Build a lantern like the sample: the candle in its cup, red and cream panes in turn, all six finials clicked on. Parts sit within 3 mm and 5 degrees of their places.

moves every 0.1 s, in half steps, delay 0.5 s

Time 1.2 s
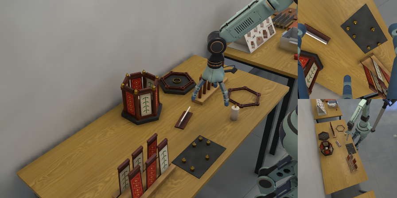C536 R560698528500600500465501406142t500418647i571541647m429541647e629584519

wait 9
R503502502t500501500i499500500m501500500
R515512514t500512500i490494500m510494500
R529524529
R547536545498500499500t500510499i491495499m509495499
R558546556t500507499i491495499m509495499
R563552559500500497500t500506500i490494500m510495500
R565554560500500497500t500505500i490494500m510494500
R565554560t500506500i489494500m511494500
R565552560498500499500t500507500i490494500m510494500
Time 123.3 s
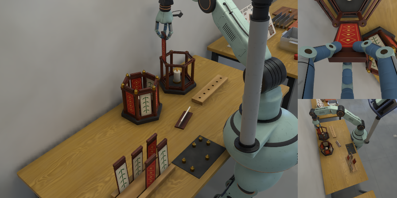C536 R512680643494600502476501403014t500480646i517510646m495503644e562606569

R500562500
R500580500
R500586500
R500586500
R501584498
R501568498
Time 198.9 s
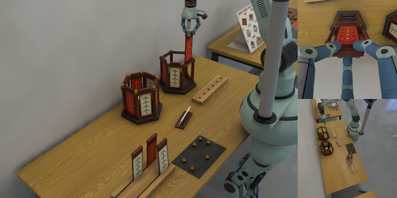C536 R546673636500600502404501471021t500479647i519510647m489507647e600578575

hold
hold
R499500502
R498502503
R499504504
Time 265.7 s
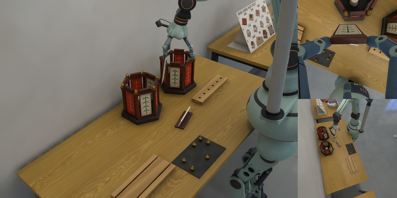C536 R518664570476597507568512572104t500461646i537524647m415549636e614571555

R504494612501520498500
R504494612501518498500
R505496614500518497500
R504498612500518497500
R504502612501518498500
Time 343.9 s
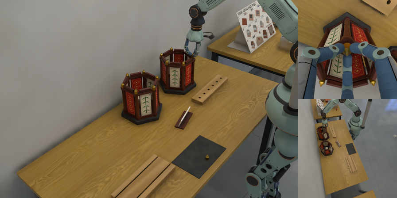C536 R554710645493600501433496425012t500485645i512506645m488507645e612597598

hold
Rt501512493i488492493m513492492
Rt501521487i477485484m524485482
Rt501528481i469481474m532481472
R500508500t501528481i469481473
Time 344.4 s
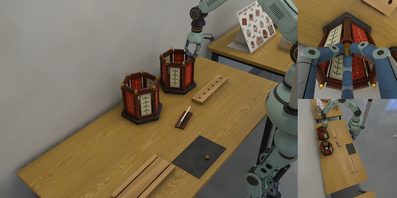C536 R554712645493600501434496425012t500485645i512506645m488507645e612598598

R500518500t501526481i471482475m527483475
R500530500t500521486i469483472m529482473
R501538498t500521486i469482471m530482472
R503542500t500522485i468482470m530481471
R500546500m531481470
R500546500t500523484i467481469m532480469
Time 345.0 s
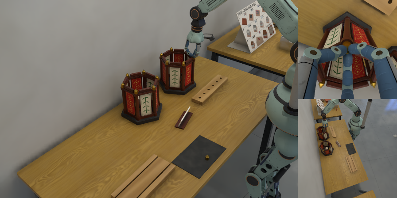C536 R553711645493600501434496425004t500491642i510505644m492506644e612598598

Ri466480468m532480468
Rt500524483i466480467m533480467
Rt500525482i465479465m534479465
R500542500
R500524500t500526481i464479463m535479463
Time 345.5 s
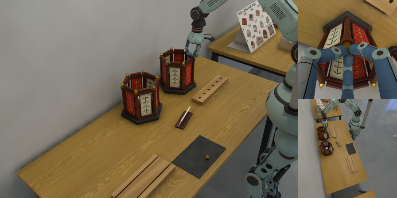C536 R553712645491600502434496425005t500491642i510506644m491506644e611598599

R500506500
R500502500t500527480i463478461m536478461
Rt500528479i462478460m536478460
Rt500528478i462478458m536478459
Rt500527479i463479460m536478461
Rt500528477i462478457m537478458
Rt500520486i470483472m529482472
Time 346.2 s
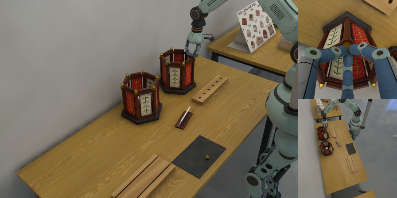C536 R554712645492600501433496425005t500491642i510506644m492506644e612598598

Rt500501498i491495493m508494493
Rt500487504i509505502m490505502
Rt500484505i512507503m487507503
Rt500484505i514508504m485508504
Rt500494502i507504502m492504502
Rt500500501i501501500m498501500
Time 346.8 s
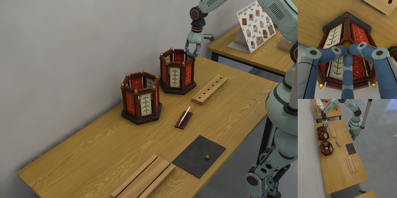C536 R553712645493600501433496425004t500491642i510506644m492506644e612598599

Rt500502500
R500498500
R500492500
R500476500
R501464498
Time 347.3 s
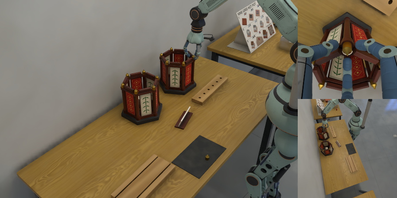C536 R554712645493600501433496425035t500474647i522512647m478513647e612598599

R501460488500498500500
R501466476500494500500
R501480446500486500500
R501498418500480497500
R503510402500478497500
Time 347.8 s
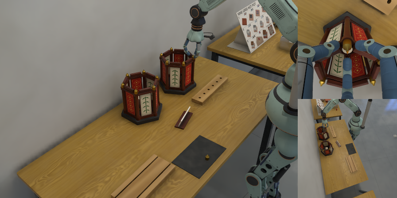C536 R553708645493600501433496425033t500476647i521512646m479512646e612597598

R502518397498476499500
R502522397500476500500
R502524397501476498500
R500526396500476497500
R502530397498476499500
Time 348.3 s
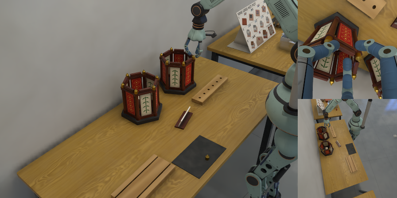C536 R554703631493600501442497418033t500476647i521512646m479512646e615590591

R502530400498476499500
R502530397498476499500
R501530398498476499500
R502532397500476497500
R502532400500476497500
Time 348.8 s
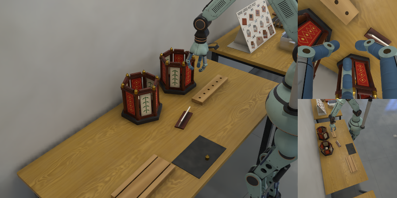C536 R554709603495600500462498407033t500476647i521512646m479512646e614586579

R501532398500476500500
R501532398500476500500
R502534400498476499500
R502536400498476499500
R501536398498476499500
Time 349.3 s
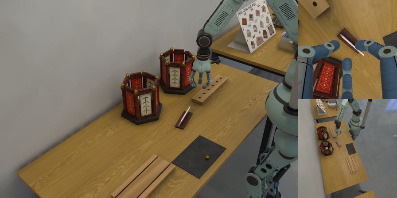C536 R554718575497600499484499401033t500476647i521512646m479512646e610586568

R501534398500476500500
R501534398500476500500
R502536400501478498500
R501538401500478497500
R501538401498476499500
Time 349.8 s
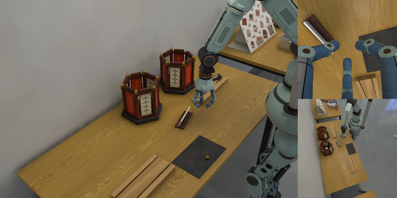C536 R554727547498600499507499400033t500476647i521512646m479512646e603590555

R500538403500476500500
R500540406500478500500
R501540408500478500500
R501534431499484502500
R502526454497490500500
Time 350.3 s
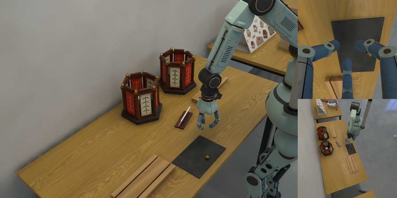C536 R554737519499600500529500404033t500476647i521512646m479512646e596598538

R499514477
R499506494500498500500
hold
hold
R500512500
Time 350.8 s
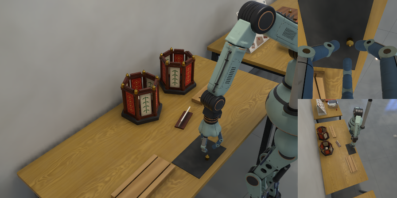C536 R555747497499600501546501411033t500476647i521512646m479512646e593609521

R500526500
R498536499
R498536499
R501534498
R500526500
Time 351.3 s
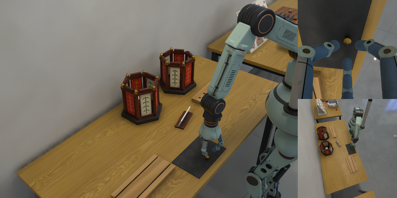C536 R555749495500600500547501412033t500476647i521512646m479512646e592611519

R502514501
hold
hold
hold
Rt500507499i495497500m504498500
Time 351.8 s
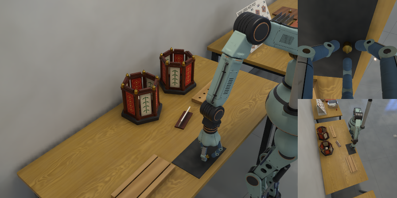C536 R554758495500600500547500412033t500476647i521512646m479512646e589618518

Rt500512499i490494500m510494500
Rt500506500
Rt500504500i495497500m504498500
Rt500501500
Rt500506497i493496496m507496496
Rt500511494i486492491m515491491
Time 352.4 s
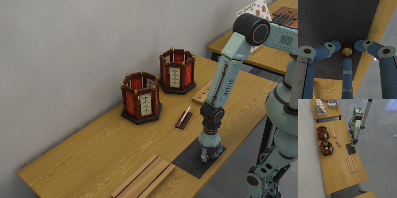C536 R555759495500600500547500412027t500480647i519511647m480511646e588619517

Rt500510495i487493492m514492492
Rm512493493
R500494500
R500488500
R500472500
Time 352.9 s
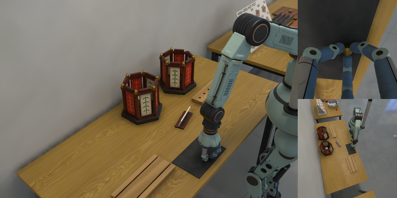C536 R555759495500600500547500412013t500486646i512507646m486508646e588619517

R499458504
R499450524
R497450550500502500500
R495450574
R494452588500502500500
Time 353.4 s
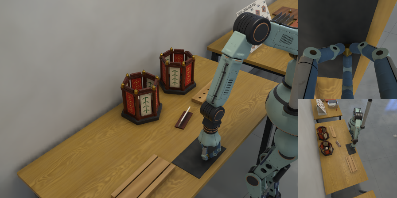C536 R555757495500600500547500412012t500486646i512506646m487508646e589618517

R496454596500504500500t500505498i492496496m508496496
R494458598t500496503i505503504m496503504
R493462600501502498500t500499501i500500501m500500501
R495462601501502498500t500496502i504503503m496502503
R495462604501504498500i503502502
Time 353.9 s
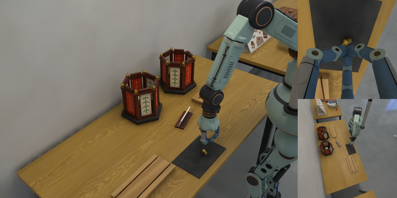C536 R554744507499600500546500411000t500492643i506503642m493504642e593607526

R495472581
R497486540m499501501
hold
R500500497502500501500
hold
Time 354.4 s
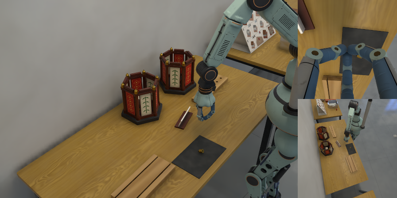C536 R553732535500600499544500410005t500489645i508505645m491505645e597596544

hold
R498506483500514500500t500504500i496498500m504498500
R496514465500528500500
R496518455500534500500t500504500i496497500m504497500
R496518455500536500500t500504501i496497500m505497500
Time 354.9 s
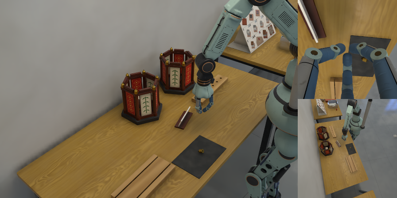C536 R552730543500600500543500410009t500487646i510506646m489506647e599594550

R496518455498536499500t500504501i496498500
R496518455498536499500t500501500i497499499m503499499
R496518455500536500500t500505497i492496496m507496496
R496518455500536500500t500506497m508495496
R496520455500538500500
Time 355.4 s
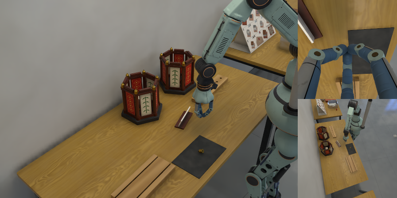C536 R552733535500600500524500403001t500491646i507504647m492504647e597595547

R493520455500536500500
R496520455498536499500i493496496m507496496
R496520455497536500500
R496522455499536502500
R495524456500536500500
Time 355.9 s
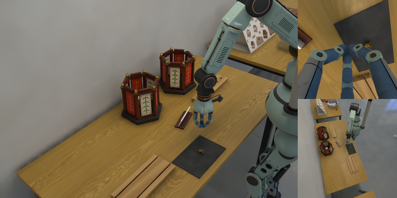C536 R550737523500600500490500401000t500493647i506504648m494504648e594600539

R496526462500532500500t500505497
R497524468500524500500
R497514480499514502500m506496496
Ri494496496
hold
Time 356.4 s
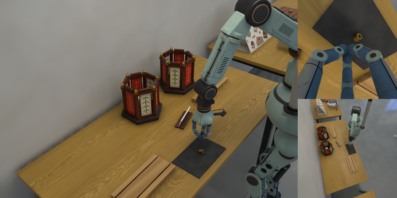C536 R549743511500600500457500410000t500493647i506504648m494504648e592606531

hold
Rt500504498
R500500500500498500500
R498504503500486500500
R495508504500472500500
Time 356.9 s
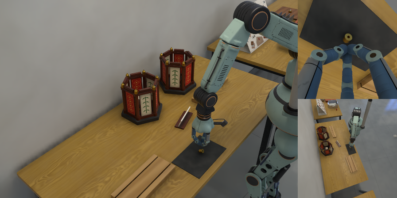C536 R548747505500600500443500418000t500492647i506503647m494503648e590611526

R492508504500464500500
R492508504500464500500
R493510502500464500500
R493510502500466500500
R492508504500466500500
R492508504500466500500m505496497
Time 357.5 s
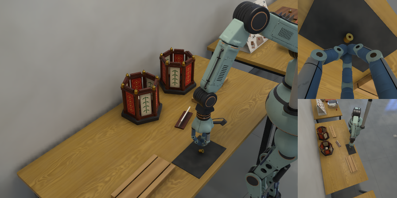C536 R548748505500600500453500412000t500492647i506503647m494503647e589611526

R493510502500468500500
R495512504500472500500
R498516503500484500500
R500518500
R502514497i495497497
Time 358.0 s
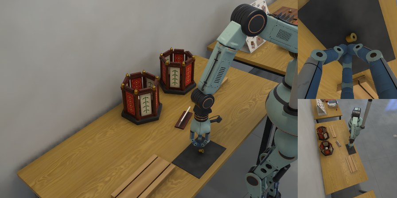C536 R546751506500600500484500401000t500492647i506503647m494503647e588614527

R506508495
R509504494
R511502496m505497497
R511500496
R511498496
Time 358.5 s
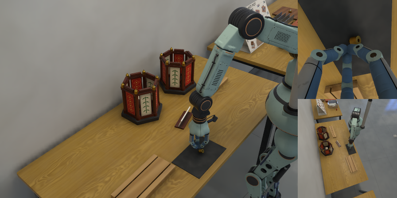C536 R545754507500600500504500400000t500492647i506503647m493503647e586617527

R511490496
R509480494
R509472494
R508472496
R504482498t500504498
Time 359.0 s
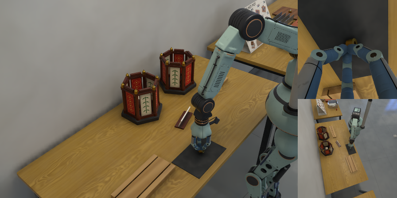C536 R547755506500600500503500400000t500492647i506503647m493503647e586617526

hold
hold
hold
R509514494
R517528490
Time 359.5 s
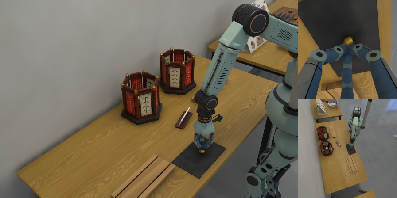C536 R550750504500600500503500400000t500492647i506503647m493503647e589612525

R515528494
R508520496
R504516498
R501514498
R502508497
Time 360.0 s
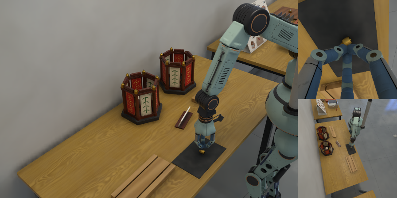C536 R551751503500600500503500400000t500492647i506503647m493503647e589612525

R506504495m505497497
R511504496
R514504495t500504497
R512506494
R510506493t500503498
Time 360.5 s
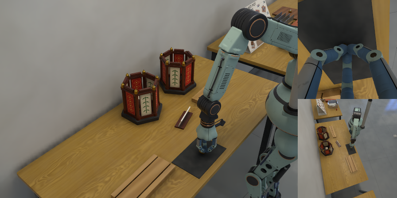C536 R553756503500600500503500400000t500492647i506503647m494503647e588616523

R511508496m504498498
R511508496
R512504494
R513502492m504498497
R513492492
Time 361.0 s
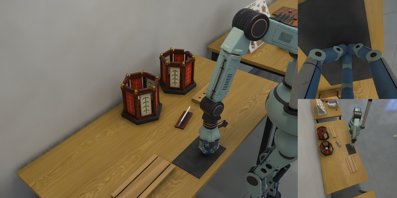C536 R556757501500600500503500400000t500492646i507503647m494503647e588616522

R511480496
R498470503
R481464508
R473466513
R475472514
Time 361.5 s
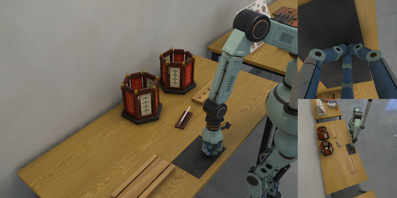C536 R559758499500600500503500400000t500491647i506503647m493503647e589616520

R484484508t500504498
hold
hold
hold
hold
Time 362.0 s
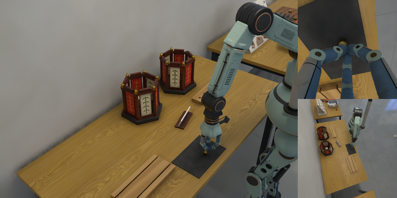C536 R556750501500600500503500400000t500492647i506503647m493503646e591611522

Rt500503498i496497497
Rt500498499i501500498m499501499
Rt500489500i510506500m490506500
Rt500483500i516509500m484510500
Ri514509501
Rt500493500
Ri503502500m497502500
hold
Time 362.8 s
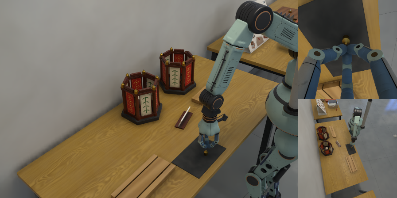C536 R554748502500600500503500400001t500490646i507503646m492504646e591610524

Rm501500501
Rt500501500
hold
Ri499500500
Rm501499499
R500502500
R499514502
R497528500
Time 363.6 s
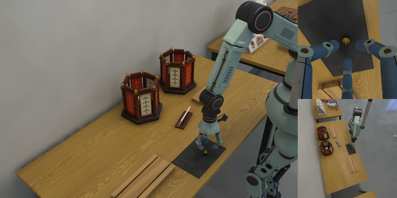C536 R554748502500600500503500400033t500476646i521512646m478513647e591610523

R497538500
R499542502
R499536502
R499526502
R500514500
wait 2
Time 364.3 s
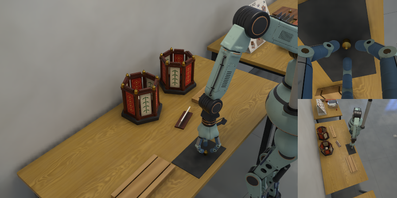C536 R554755502500600500503500400032t500476646i521512646m479512646e589614523

hold
Rt500511500i490494500m510495500
hold
Rt500506500i496497500m504498500
Rt500504498i494496497m506496497
R500502500t500508496i489494494m511493494
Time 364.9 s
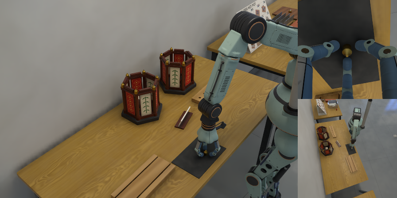C536 R554760502500600500503500400032t500476646i521512646m479512646e587619522

Rt500512494i484491491m516490491
R500498500i485492491m515491491
R500492500i485492491
R500478500
R500462500t500512494m515491491
